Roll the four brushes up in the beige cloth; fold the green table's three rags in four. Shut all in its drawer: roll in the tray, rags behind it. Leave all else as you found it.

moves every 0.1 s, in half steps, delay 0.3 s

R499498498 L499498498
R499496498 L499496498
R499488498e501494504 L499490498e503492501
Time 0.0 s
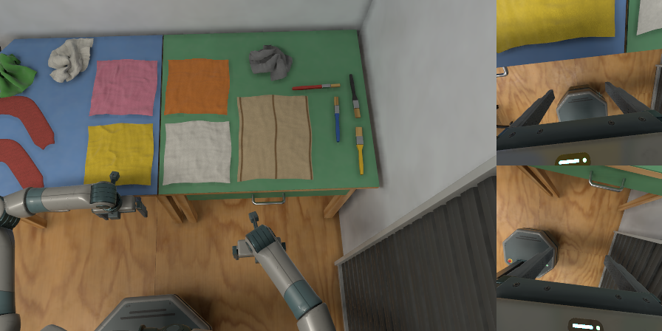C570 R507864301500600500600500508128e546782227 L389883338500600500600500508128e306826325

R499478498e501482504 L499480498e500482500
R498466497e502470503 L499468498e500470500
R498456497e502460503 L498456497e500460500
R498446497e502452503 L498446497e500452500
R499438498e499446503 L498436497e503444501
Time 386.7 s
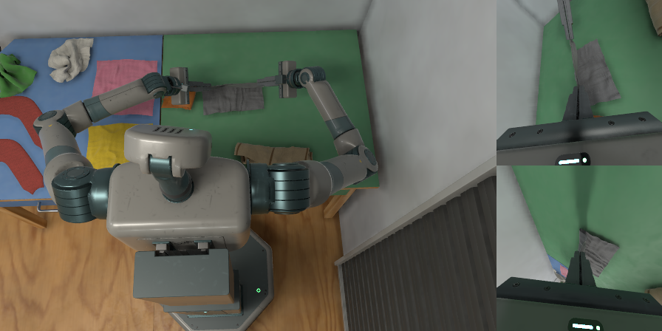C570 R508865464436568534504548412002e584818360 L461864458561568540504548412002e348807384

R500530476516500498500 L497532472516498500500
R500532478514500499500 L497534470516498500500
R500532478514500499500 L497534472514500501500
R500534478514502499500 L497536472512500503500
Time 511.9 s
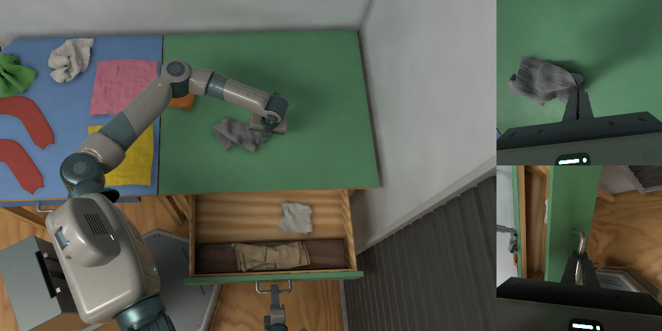C570 R523908278497562579503579439012e472852159 L510880410484599500599516494003e439805433

hold
L497498501
hold
L500498500500500500513
L508498498
L514498497500500500528
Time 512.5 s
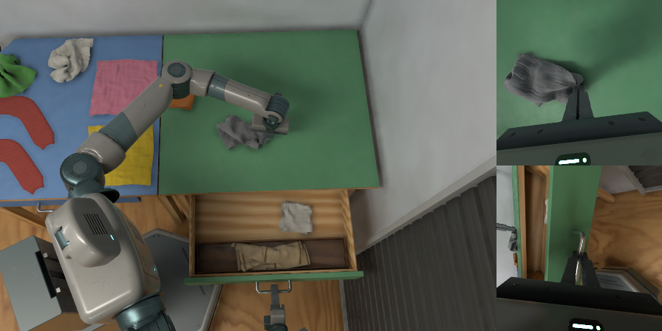C570 R523908278497562579503579439012e472852159 L512881411486599499599514494003e439806433

L516498498
L514492500500500500505e519492489
L513484502e521486490
L512472500500498500505
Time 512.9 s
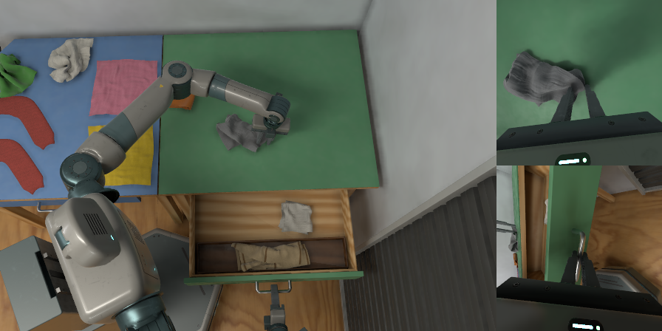C570 R523908278497561579503579439012e472852159 L513881410486599499599514494031e441806431

L510462499
L504454501501500498515
L496450507
L481448514501500496515
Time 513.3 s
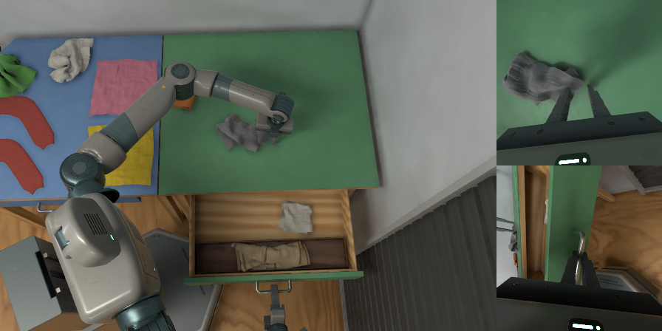C570 R523908278497561579503579439012e472852159 L516877410486599499599514494041e443803431

L466448523500500493500
L451444535499500490515
L438442543500500488500
L424440551500500486515
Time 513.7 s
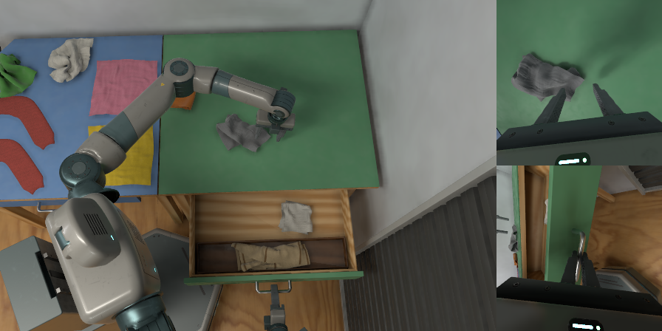C570 R523908278497561579503579439012e472852159 L514869412488599500599512494071e440799433

L412438558501500484500e383472555
L421446551500500486500e394472546
L448464533
hold
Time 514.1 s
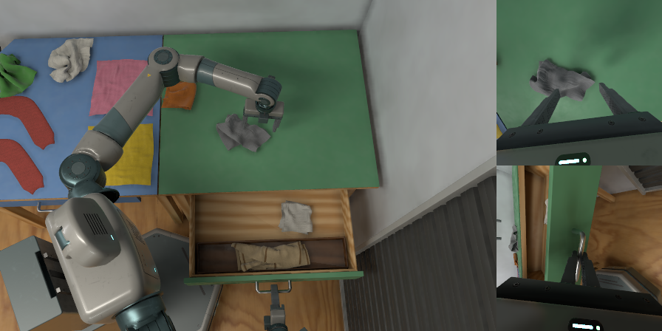C570 R523908278497561579503579439012e472852159 L505861419495600500600505494101e423795442

hold
hold
hold
L529516488500500500493
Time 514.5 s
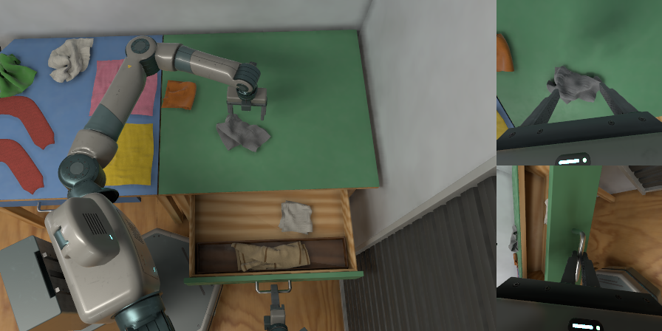C570 R523908278497561579503579439012e472852159 L497855424500600500600500494101e415793446

L559532479501502503500
L579546470501502503493
L577548469
L563546472500502500493
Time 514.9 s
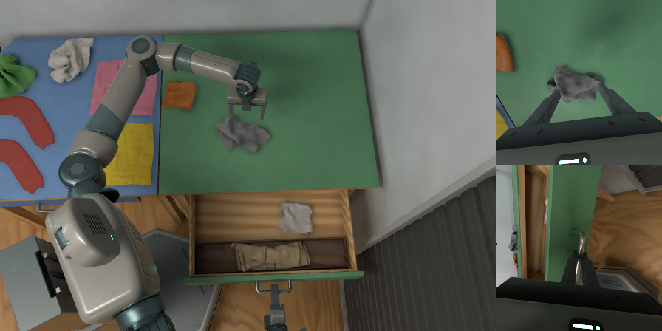C570 R523908278497562579503579439012e472852159 L499856424500600500600500494094e419794444

L549544479
L535542482500502500493
L523540486
L517536489501500498493
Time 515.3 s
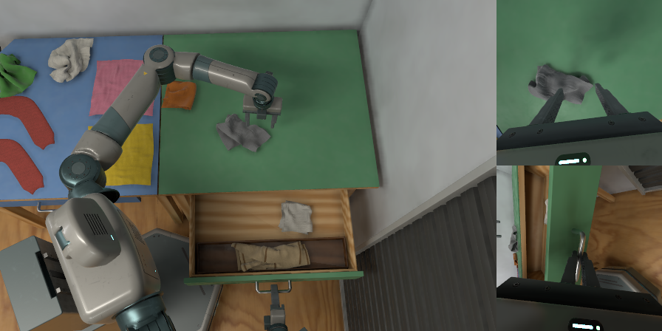C570 R523908278497562579503579439012e472852159 L511865419498600500600502493080e431798439

L509534494
L505524496501500498493
hold
L498500499500500500493
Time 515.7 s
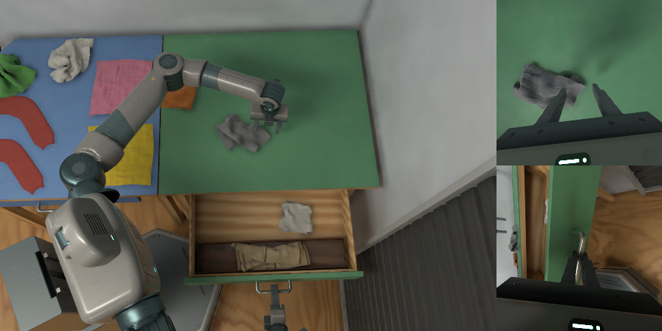C570 R523908278497562579503579439012e472852159 L516871417498600500600502493066e434801436

L498498499
L498498499500500500494
hold
hold
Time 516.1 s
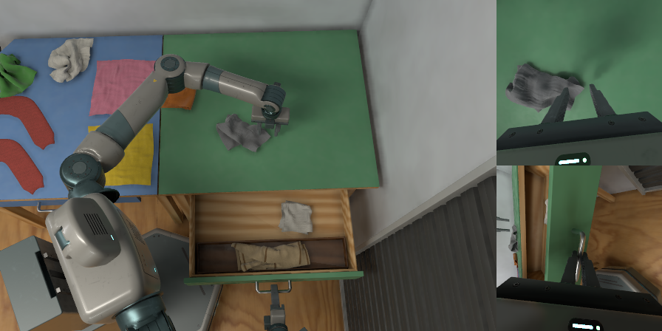C570 R523908278497562579503579439012e472852159 L516874416498600500600502493052e435802436

L500514500
L504530501500500500496
L506540499
L506538499e511516490
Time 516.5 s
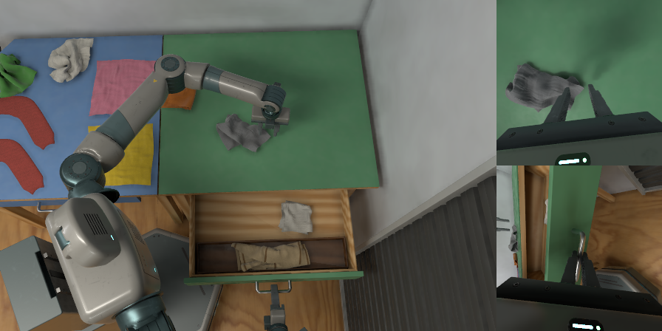C570 R523908278497561579503579439012e472852159 L517874416498600500600502492046e435803436

L503532499e507512493
L500524500e506510494
L498518499e502510497
L498514499500500500494e502508497
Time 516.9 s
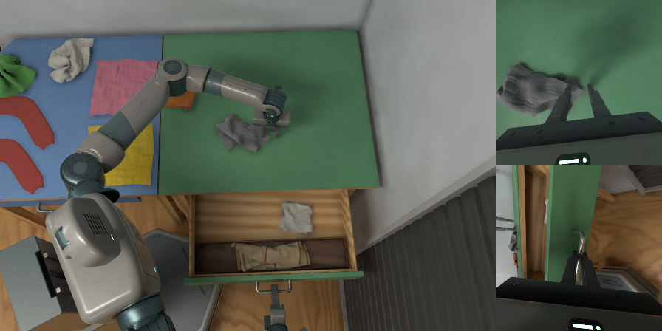C570 R523908278497561579503579439012e472852159 L518881416498600500600502492042e436805434

L496510499
L494508501500500500495
L493508500
L490508501500500500493
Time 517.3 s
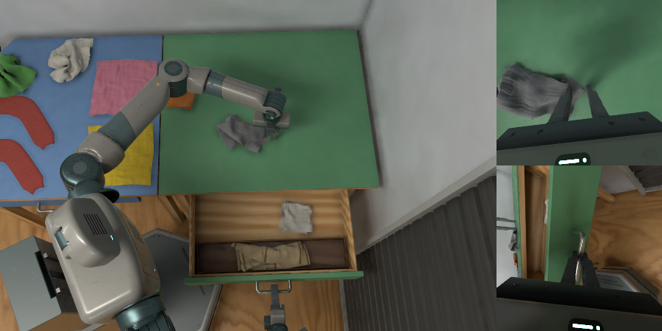C570 R523908278497561579503579439012e472852159 L518883416498600500600502493036e436806434

hold
L490508501500500500495
L488508500
L488508500499500502494
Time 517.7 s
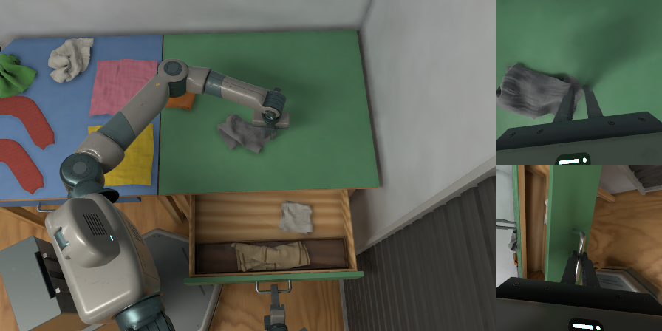C570 R523908278497561579503579439012e472852159 L517883416498600501600502492024e436806435

L487508501
L487508501501500503496
L487508501499500504500
L487510501499500504497
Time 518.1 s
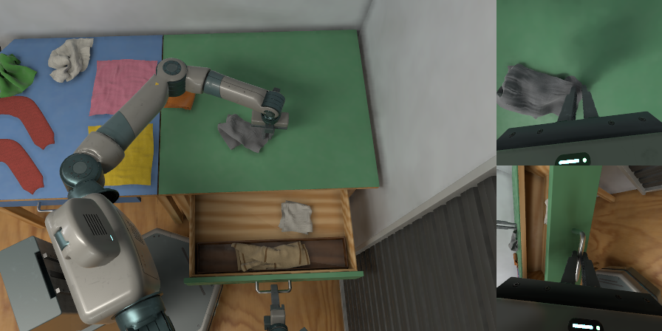C570 R523908278497561579503579439012e472852159 L516883416497600500600503492010e435806435

L487508501
L487510501499500504497
L486510500
L486510500501500506500
